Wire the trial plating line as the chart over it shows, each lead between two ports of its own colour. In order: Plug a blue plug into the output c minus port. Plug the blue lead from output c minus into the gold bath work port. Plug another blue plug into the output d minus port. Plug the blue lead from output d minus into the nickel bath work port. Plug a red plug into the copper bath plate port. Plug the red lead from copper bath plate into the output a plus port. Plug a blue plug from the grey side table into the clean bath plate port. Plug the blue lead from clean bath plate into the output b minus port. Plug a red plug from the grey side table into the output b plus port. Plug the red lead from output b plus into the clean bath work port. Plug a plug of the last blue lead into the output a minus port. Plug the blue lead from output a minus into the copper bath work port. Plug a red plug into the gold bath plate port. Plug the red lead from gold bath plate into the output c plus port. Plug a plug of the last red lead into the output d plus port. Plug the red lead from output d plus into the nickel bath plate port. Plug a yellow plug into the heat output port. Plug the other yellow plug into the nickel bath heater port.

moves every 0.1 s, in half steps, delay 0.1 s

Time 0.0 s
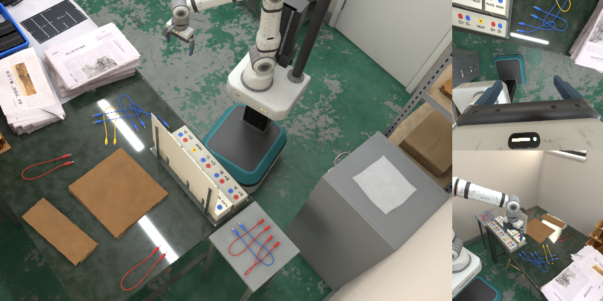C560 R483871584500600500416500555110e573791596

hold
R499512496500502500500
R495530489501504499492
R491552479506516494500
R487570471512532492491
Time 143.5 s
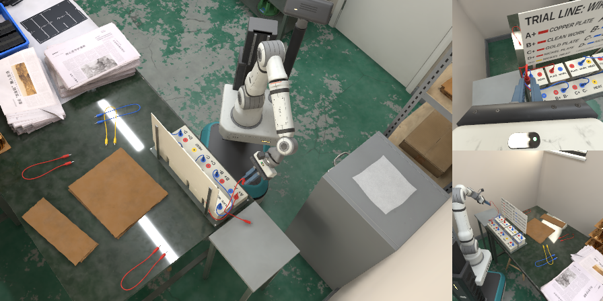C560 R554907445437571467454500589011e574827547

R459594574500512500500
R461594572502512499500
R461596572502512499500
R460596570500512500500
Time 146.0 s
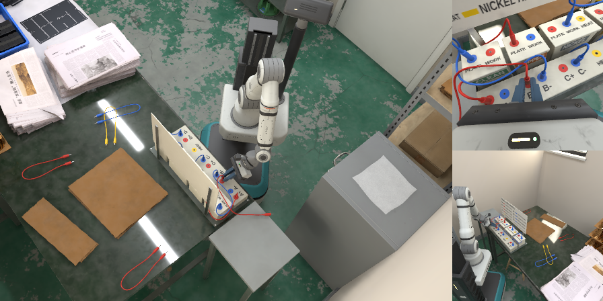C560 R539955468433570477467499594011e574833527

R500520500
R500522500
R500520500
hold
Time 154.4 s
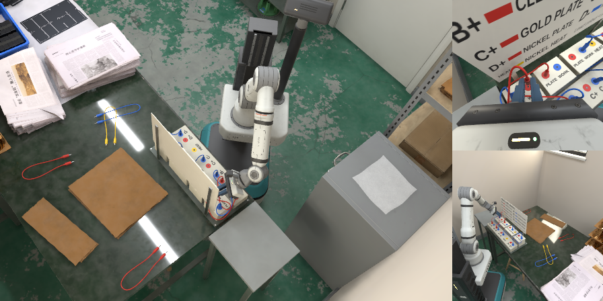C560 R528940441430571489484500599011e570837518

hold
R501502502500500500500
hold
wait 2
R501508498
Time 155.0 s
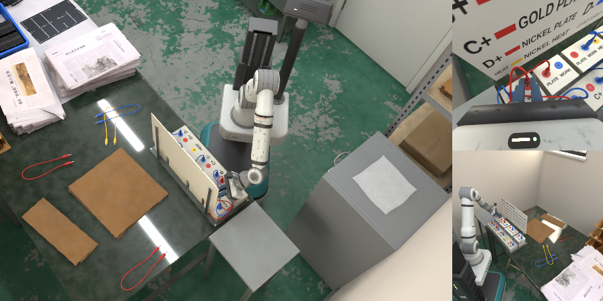C560 R528941441430571488483500599011e570837518

R503516495
R501518496
R499512498
R500510500
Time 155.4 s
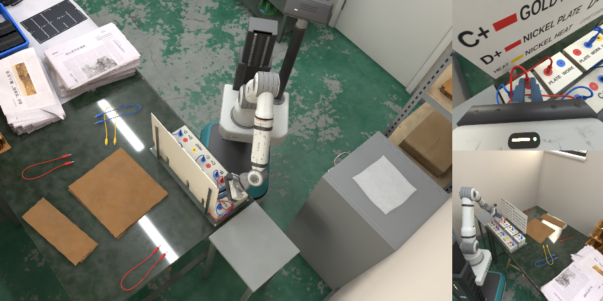C560 R528944441430571488484500599011e570838515

R500510500
R500512500
R501512502
R500516500
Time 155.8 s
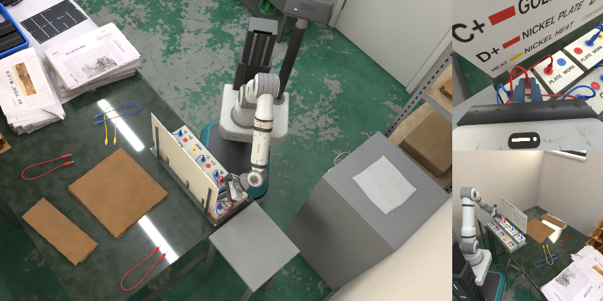C560 R528946441430570489484500599011e570839514

R500518500
R500520500
R500522500
R500522500
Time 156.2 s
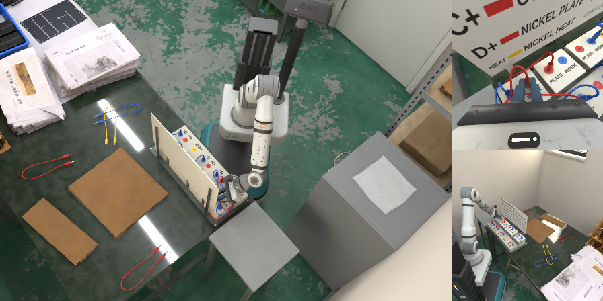C560 R528949441429570488483500599011e570840512

hold
R500508500
R500504500
R500500500
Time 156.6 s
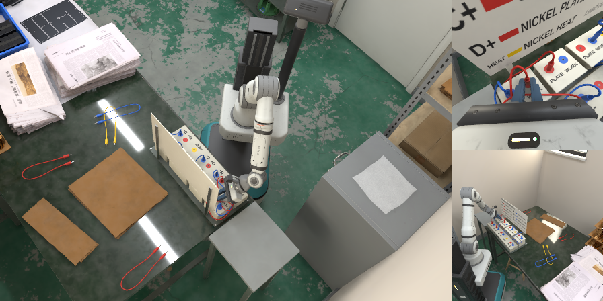C560 R528949441430570488484500599011e570840512

hold
R500498500
hold
hold
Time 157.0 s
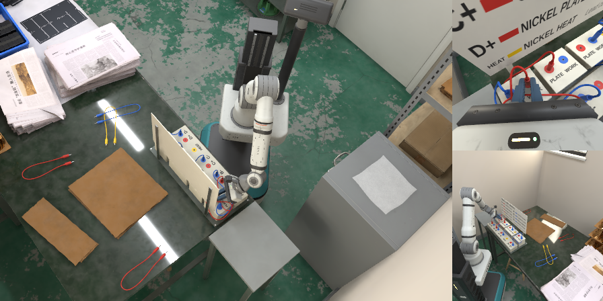C560 R528949441430571489484500599011e570840513

hold
R500500500500500500514
R502498499
R511480501
R520458505
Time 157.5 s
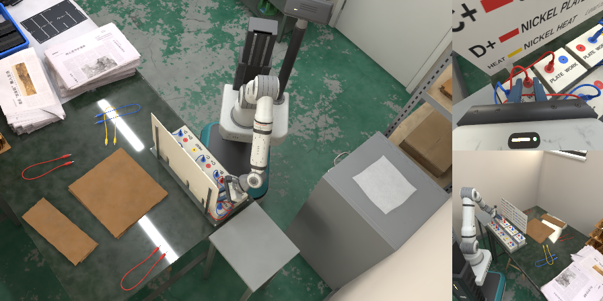C560 R529948441430571489484500599025e570839513

R529426512499502496500
R526410524502506491500
R501426554502516477500
R473458585504526463500
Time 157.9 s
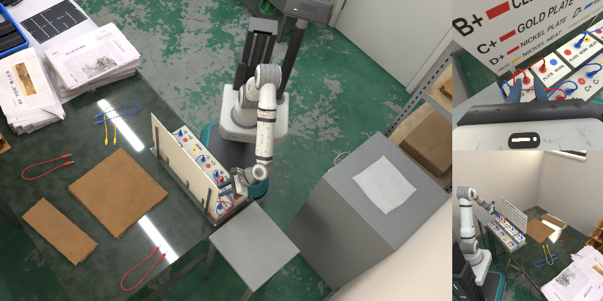C560 R533932446435576492488500599025e571833527

R453482597502534456500
R454494593499540454500
R454502586496544457500
R454502584494544458500
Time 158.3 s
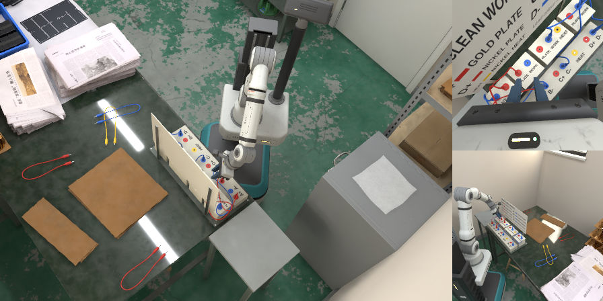C560 R524930465461592505515501599025e565829540

R456502584490544459500
R456500584486544460500
R455500582484544461500
R455500582481544464500
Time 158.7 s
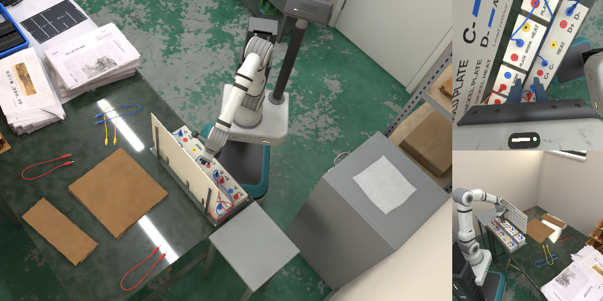C560 R514930482491600504545501589025e562827550

R457500581479544464500
R457500581476542467500
R455500582472542469500
R455500580471544471500
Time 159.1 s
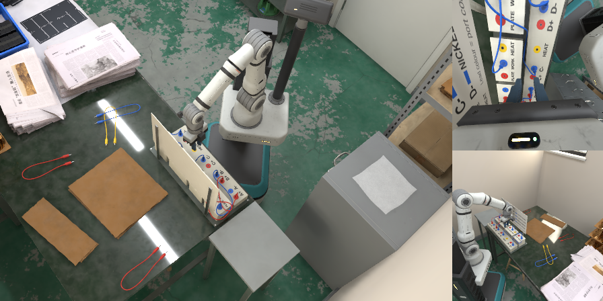C560 R505930498514598485570500572025e560826557

R455500580469544474500
R452502579468542476500
R447504574465542479500
R439506568463544482500
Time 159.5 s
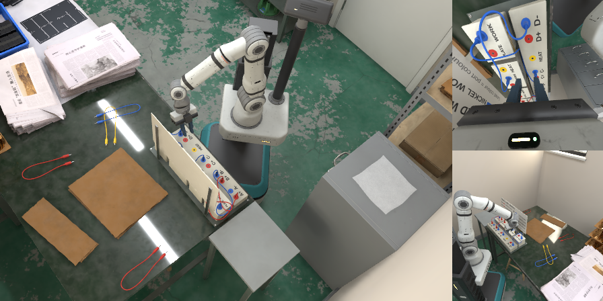C560 R494930514522587457588500547025e556827560

R432510561463544486500
R426512555463542488500
R419516544462542490500
R411518538463546494500
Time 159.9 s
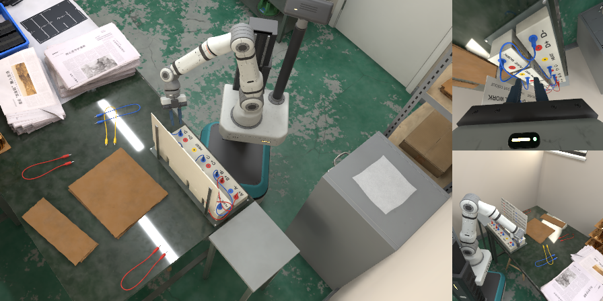C560 R479932526513570430598500518025e542830565

R400524535470550498500
R390526536480554502503
R382530537490558503500
R378530538496562501500
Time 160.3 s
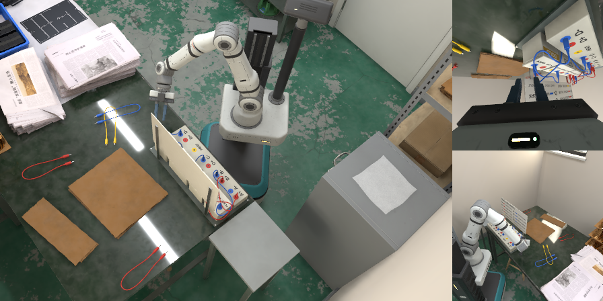C560 R457938533484557419598500481027e528835571

R376530540500562500500
R374530541502562501500
R376530540502562501500
R376528538501562502500
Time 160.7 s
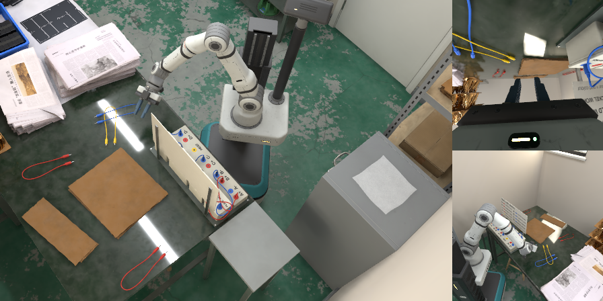C560 R432944542452557433581500441028e520839572

R376530538500562500500
R376530538502562499500
R376530540502560501500
R378530540502554501500
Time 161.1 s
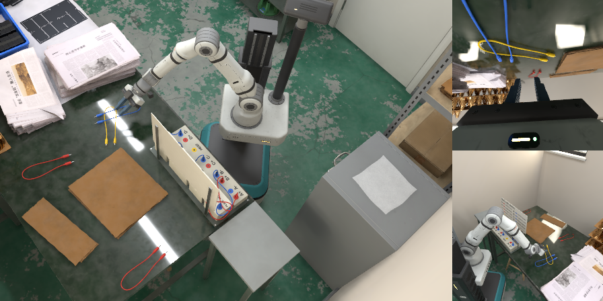C560 R406951550429557459549500413028e509846569

R383536536500542500500
R396540530500530500500
R426542519501518502500
R460538507
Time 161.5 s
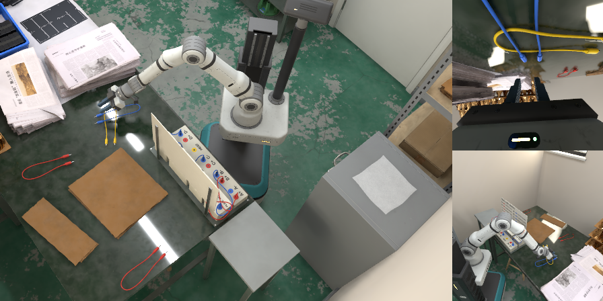C560 R386959557422557476528499404028e497858568

R485522498
R497508497
hold
hold
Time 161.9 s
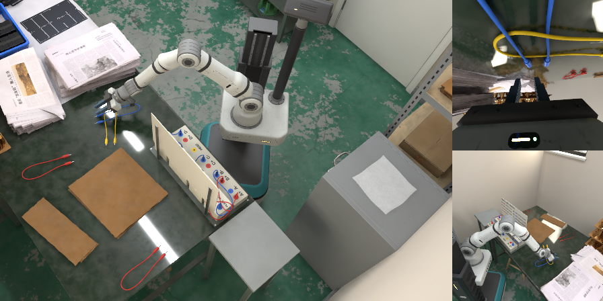C560 R384962557421557477528500404028e494861568

hold
hold
hold
R499498498
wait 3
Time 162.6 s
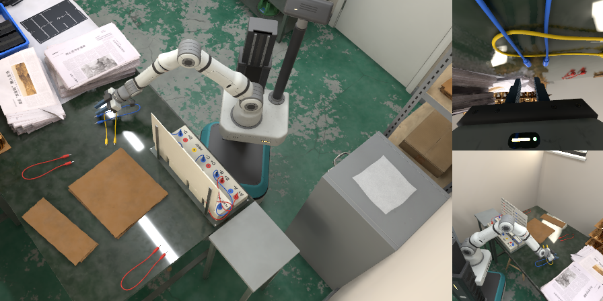C560 R384962557421557477528500404028e494860567

R504506499502494493495
R506514500503486489500
R509520502506478484500
R511524501507472481500
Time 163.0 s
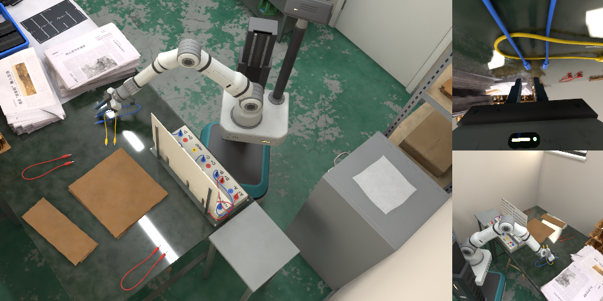C560 R385965557427563472536500407023e494861569

R509526502508476483500
R509528502507482488500
R506526500504490493500
R502520499501496498477
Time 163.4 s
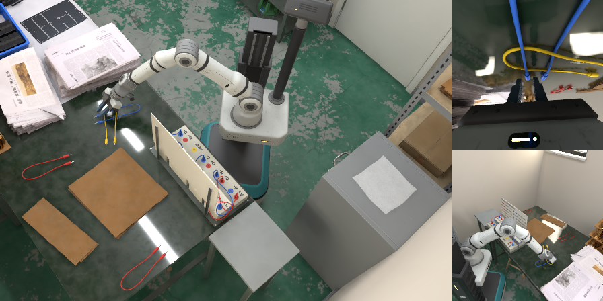C560 R387970557437570466548500412023e491864571

R502512499
hold
hold
R500500500
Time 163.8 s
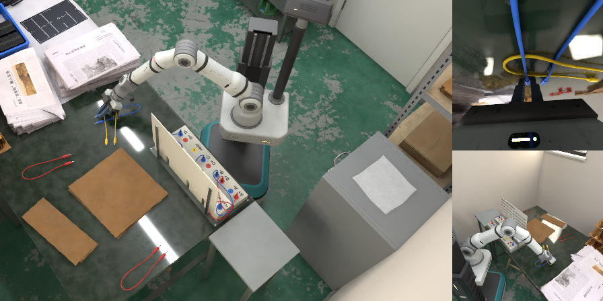C560 R387971557438570466548500412011e491865571

hold
hold
R500494500
R500486500
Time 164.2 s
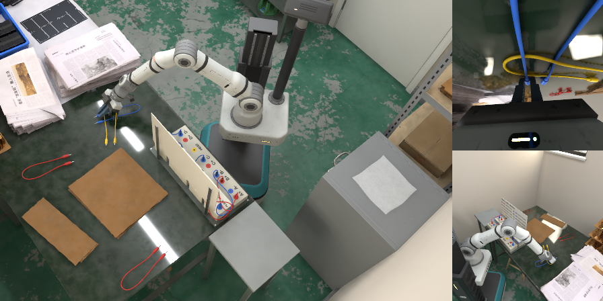C560 R387971557438570466548500412011e491865571

R500474500
R500466500
R500464500
R500470500
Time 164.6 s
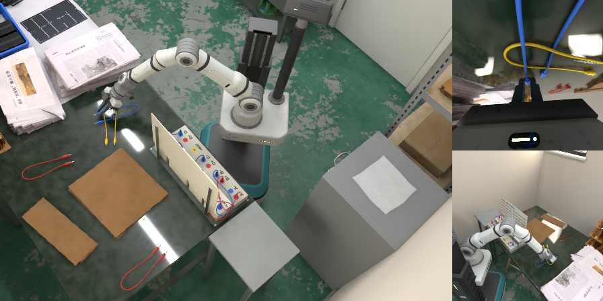C560 R387965557437570466548500412011e493862571

R500480500
hold
hold
hold
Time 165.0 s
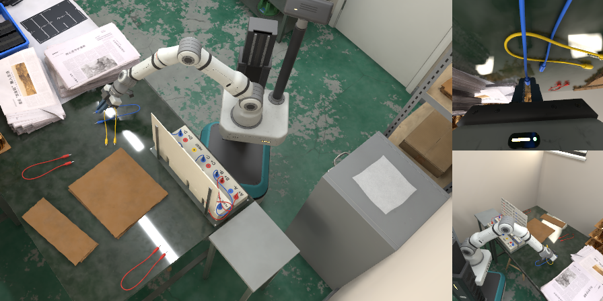C560 R387963557438570466548500412011e494861571

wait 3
R504490501
R508478500500498500500
R516462497500490500500
R520454496500480500500
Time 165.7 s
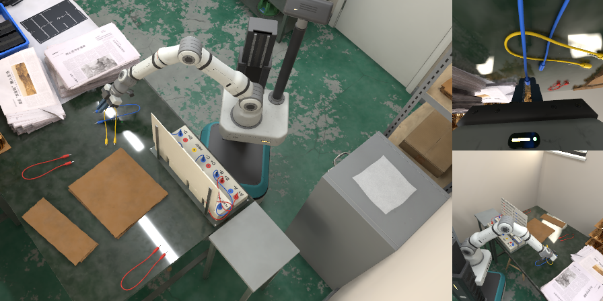C560 R388960557438570465549500413011e497858571

R524450495499474498500
R524452495499472498500
R529446494500470500500
R534434496500466500500
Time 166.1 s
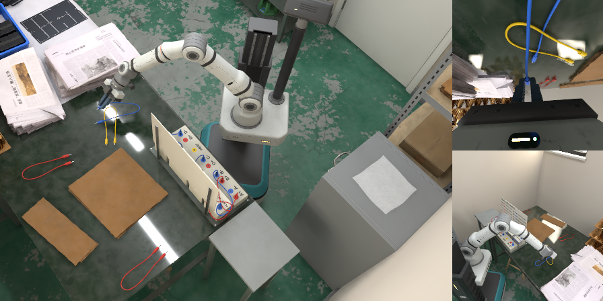C560 R393950556446571455564500423011e501854573

R540418495500458500500
R546410493499450498500
R550410494501444498500
R550412494503442497500
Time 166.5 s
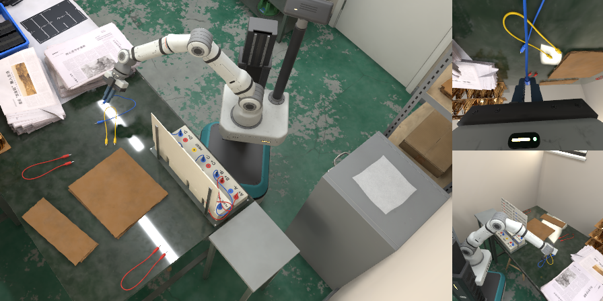C560 R401933555462571440584500446011e506849576

R550418494509442495500
R549424496515444494500
R548424499519446494500
R544426500520446496500
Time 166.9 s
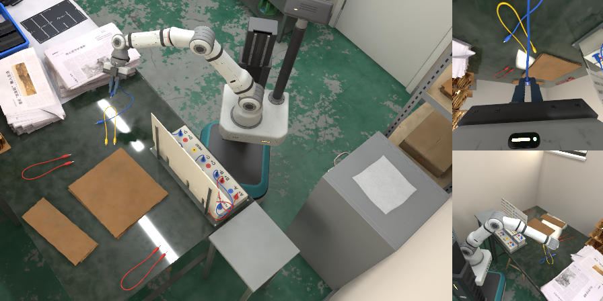C560 R412917554489576436598500483011e507849575

R542426500521446500500
R537430500523448502500
R534432503530450504500
R528438504536452508500
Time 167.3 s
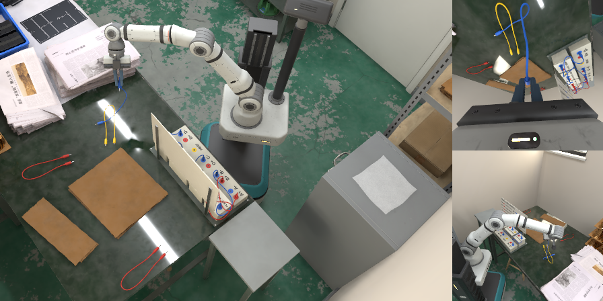C560 R420902555510586449598500519011e507849572

R524440505535452513500
R523440506534454515500
R517442508532456516500
R515442508532458518500
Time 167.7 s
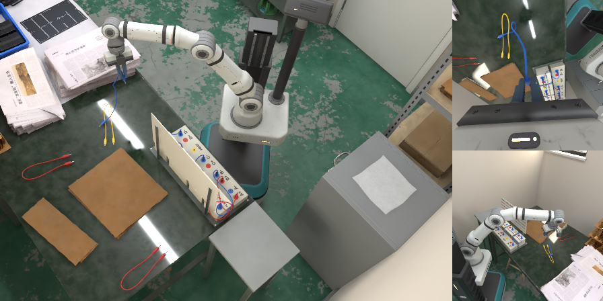C560 R425890556513596476587501550011e510846566

R511442509529456521500
R509440510528456525500
R506438513527458528500
R503436512525462528500
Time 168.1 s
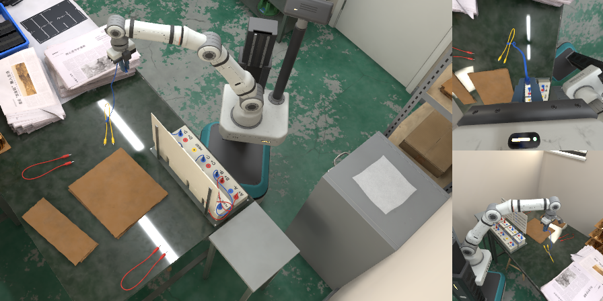C560 R427878558501600499567500574011e518840562

R503440510518468526500
R502446506514474521500
R502456506511478518500
R499464504509478516500
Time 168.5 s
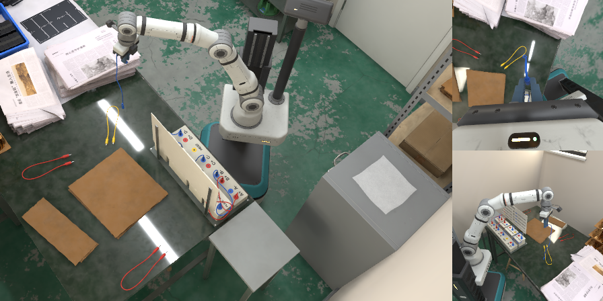C560 R427866560483598509549500587011e527835561

R500466506507480517500
R500464506508482519500
R501468504506488513500
R501472502504494507500
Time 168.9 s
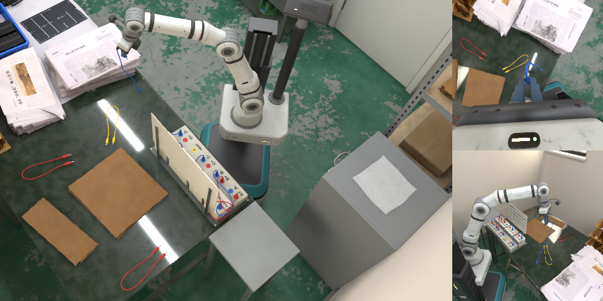C560 R427859561470595512537500593011e534833561

R498484501
hold
hold
hold
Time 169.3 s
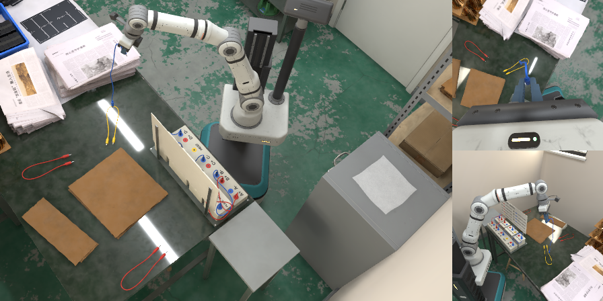C560 R427856562469594512535500594011e533833561

hold
hold
hold
hold
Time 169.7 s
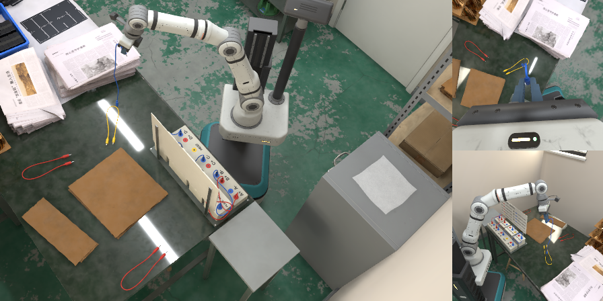C560 R427856562469594512535500593011e533833561

hold
hold
hold
hold
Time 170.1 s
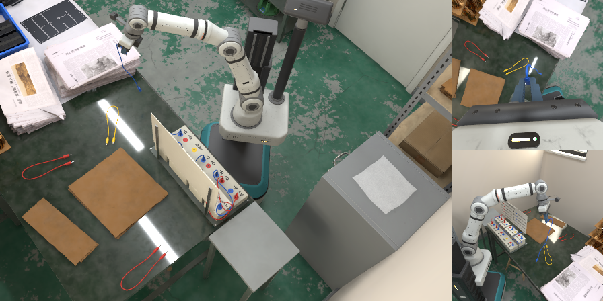C560 R427856562469594512535500593011e533833561

hold
hold
hold
hold
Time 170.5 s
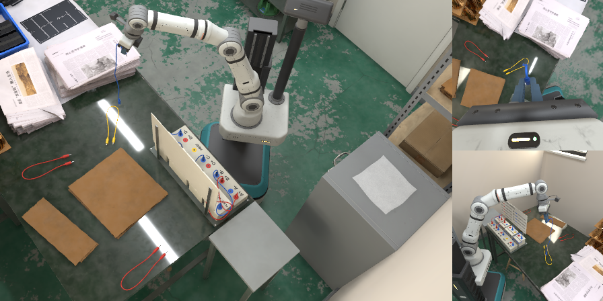C560 R427856562469594512535500593011e533833561

hold
hold
hold
hold
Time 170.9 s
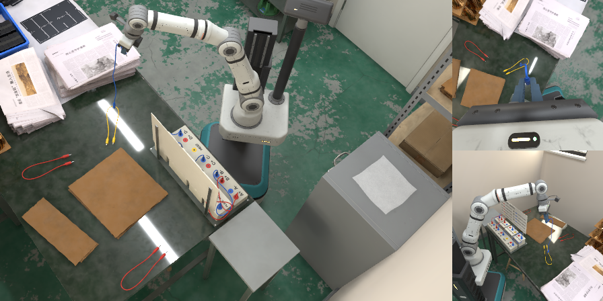C560 R427856562469594512535500593011e533833561

hold
hold
hold
hold
